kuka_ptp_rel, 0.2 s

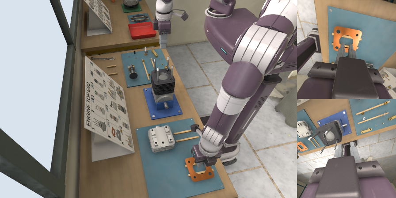R joints -17 26 -2 128 1 27 24, 370 -88 302, 0 1 -100, -13 -99 -1, 25. L joints 38 52 34 88 -2 6 54, 335 405 60, 0 0 -100, 100 0 0, 14. Torso joints 822. Base. Camera 587 657 787, -12 -65 -75, -98 21 -2

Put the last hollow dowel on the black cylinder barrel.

R: PTP_REL {A1 7.19, A2 2.98, A3 2.10, A4 -0.67, A5 0.38, A6 -4.47, A7 -7.80}
L: PTP_REL {A1 0.06, A2 0.00, A3 0.01, A4 0.02, A5 0.07, A6 -0.03, A7 -0.12}
